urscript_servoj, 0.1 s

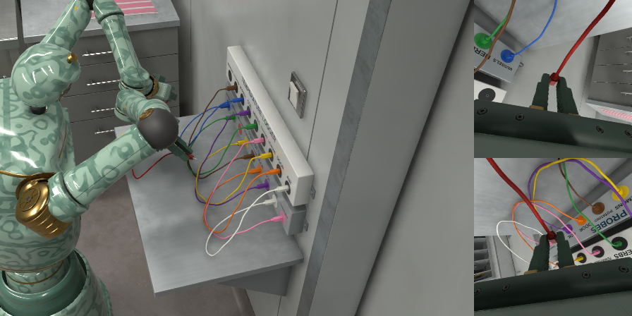R joints 134 -3 -110 112 -139 118 -66, 475 -15 171, 65 -35 -68, 61 77 19, 13. L joints 149 37 -138 137 -146 99 -68, 492 276 157, 58 44 -68, -69 71 -14, 13. Torso joints 229. Base. Camera 220 -1159 1269, 24 68 -69, 96 -29 5
servoj([2.3441, -0.0437, -1.9133, 1.9555, -2.4238, 2.0523, -1.1567]) # right
rq_move(224) # right
servoj([2.5953, 0.6519, -2.4127, 2.3867, -2.5504, 1.7337, -1.1799]) # left
rq_move(224) # left
set_torso([0.229])
set_base([0.000, 0.000, 0.0000])

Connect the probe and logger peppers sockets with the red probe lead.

servoj([2.3262, -0.0965, -1.8852, 1.8398, -2.4536, 1.9461, -1.2388]) # right
rq_move(254) # right
servoj([2.5998, 0.7666, -2.3536, 2.3606, -2.5852, 1.6770, -1.3527]) # left
rq_move(254) # left
